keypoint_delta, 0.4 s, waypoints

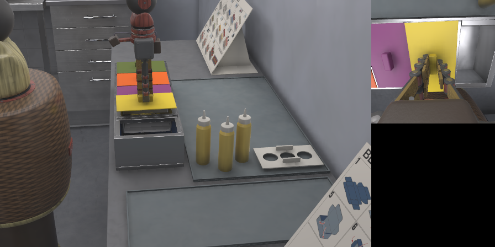R -112 598 1306, 1 100 0, 14 0 -99, 15. Base. Camera 749, 0 47 88, 100 -1 0

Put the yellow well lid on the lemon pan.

R499501500501500494499500507 B500500500
